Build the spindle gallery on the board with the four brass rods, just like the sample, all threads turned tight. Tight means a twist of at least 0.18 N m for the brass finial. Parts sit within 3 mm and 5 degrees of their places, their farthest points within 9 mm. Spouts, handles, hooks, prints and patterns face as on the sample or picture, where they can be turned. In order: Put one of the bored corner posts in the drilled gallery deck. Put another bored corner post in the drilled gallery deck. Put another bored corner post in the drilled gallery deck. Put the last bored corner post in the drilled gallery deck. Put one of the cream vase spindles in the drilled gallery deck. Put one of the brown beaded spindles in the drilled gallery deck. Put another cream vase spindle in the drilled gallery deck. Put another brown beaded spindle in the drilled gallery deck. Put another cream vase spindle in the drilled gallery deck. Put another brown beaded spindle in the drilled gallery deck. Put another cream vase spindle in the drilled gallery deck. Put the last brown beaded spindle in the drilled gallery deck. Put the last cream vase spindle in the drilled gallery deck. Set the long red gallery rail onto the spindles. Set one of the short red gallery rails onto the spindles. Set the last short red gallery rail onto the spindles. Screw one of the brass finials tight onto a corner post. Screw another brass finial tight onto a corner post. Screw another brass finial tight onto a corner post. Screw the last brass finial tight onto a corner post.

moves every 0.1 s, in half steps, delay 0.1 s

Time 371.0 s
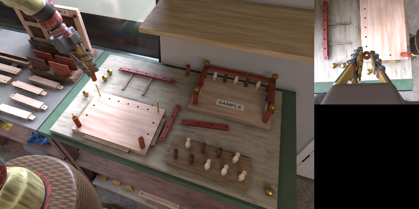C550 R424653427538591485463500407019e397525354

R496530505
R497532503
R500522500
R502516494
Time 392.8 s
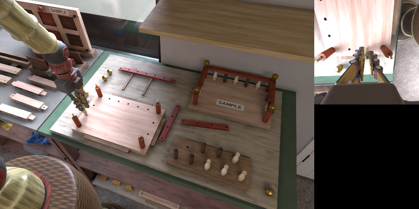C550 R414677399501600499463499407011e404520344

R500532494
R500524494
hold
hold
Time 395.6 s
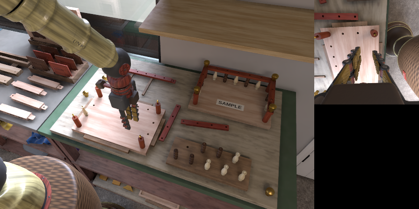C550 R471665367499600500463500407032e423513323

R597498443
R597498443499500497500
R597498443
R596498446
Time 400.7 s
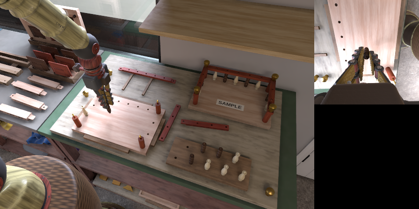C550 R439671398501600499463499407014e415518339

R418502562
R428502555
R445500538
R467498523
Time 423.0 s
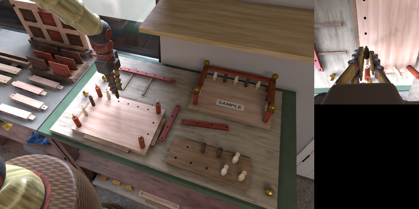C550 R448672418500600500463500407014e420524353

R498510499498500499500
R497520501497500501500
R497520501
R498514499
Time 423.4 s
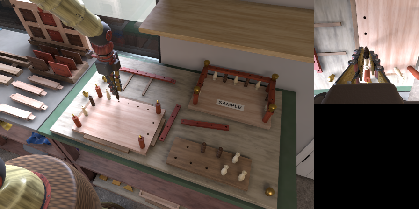C550 R448674418500600499463499407014e421526355

R500514496
R500516496
R498524495
R496534494
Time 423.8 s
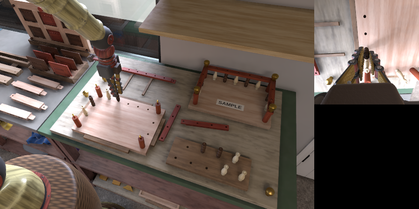C550 R448678418499600499463499407014e422528357

R496534494
R498528495
hold
hold
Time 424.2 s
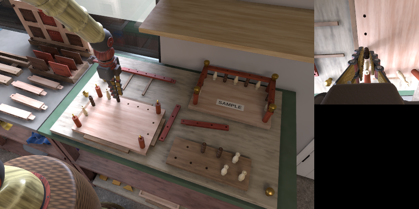C550 R447680418500600499463499407014e422529358

R500510496500500500518
R499500497
R499498497
hold
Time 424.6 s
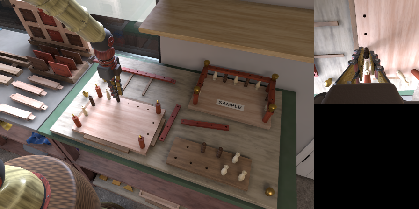C550 R447680418500600498463498407014e422529358

R499496497
hold
hold
R499494497
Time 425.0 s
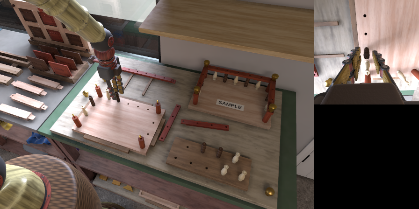C550 R447680418500600499463499407032e422529358

R501476498
R502454496
R512444486
R529450471
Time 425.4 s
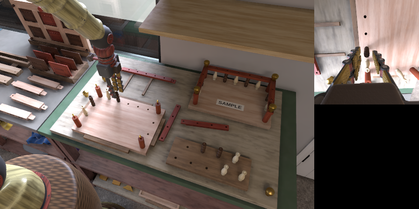C550 R448676418500600499463499407032e421527355

R554468453
R573488439
R584498428
R584500427
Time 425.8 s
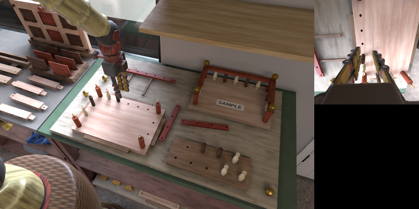C550 R458669409499600499463499407032e425522347

R584498427
R582498426
R582498426
R582498426
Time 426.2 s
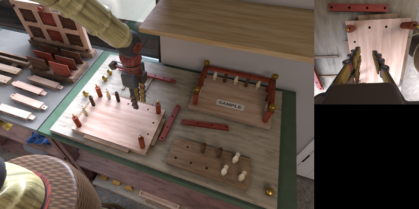C550 R474669395499600500463499407032e433521340

R582498426
R582498428499500497500
R584498428
R584498427
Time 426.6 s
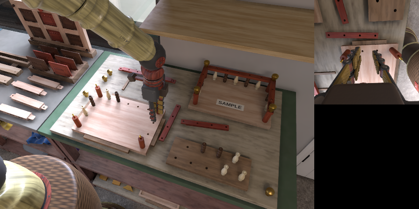C550 R494670378499600500463499407032e441522333

R582498426
R582498426
R584498428
R582498428
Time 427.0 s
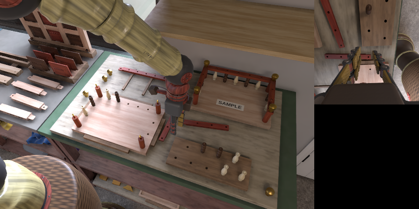C550 R510670364499600500463500407032e450524327

R582498428
R582498426
R584498427
R582498428501500498500
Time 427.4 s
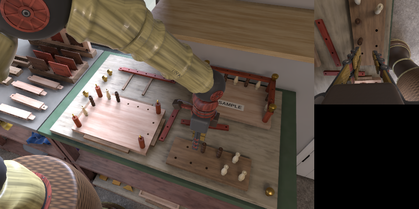C550 R531670347499600500463499407032e460529320

R575498434
R566496440
R549496455
R529498471499500497500
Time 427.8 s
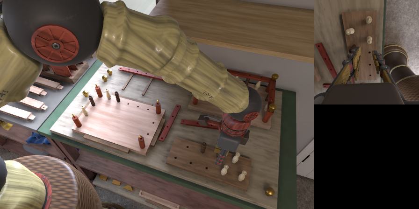C550 R548670333499600501463500407032e469534313

R514496486
hold
hold
hold
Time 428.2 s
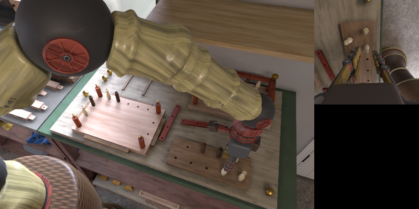C550 R552670329500600500463500407032e472535312

R498510499
R498524499
R498536499
R498536499500500500468
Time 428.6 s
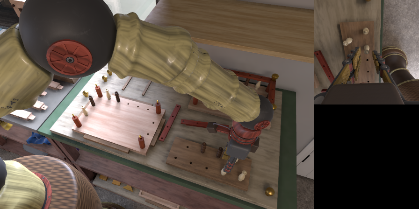C550 R552673329500600500463500407032e473537312

R496530498
R497518497
R497506497
R496500498501500498500
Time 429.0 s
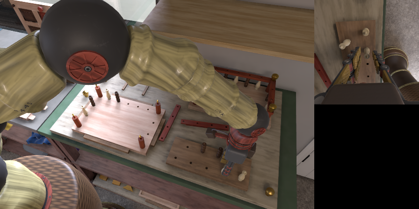C550 R552680329499600500463500407030e476541313

R498496499
hold
hold
R499492497
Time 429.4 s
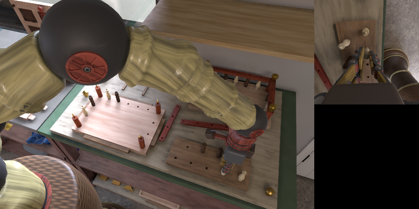C550 R552681329500600500463500407012e476541313

R498474499
R496450500
R485424509
R469414522
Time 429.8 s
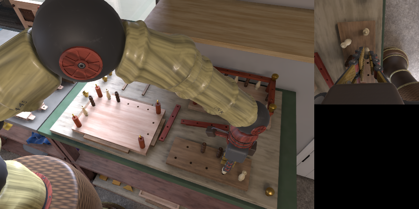C550 R552676329500600500463500407011e473538312

R450430542
R430458560
R421486571
R418502572
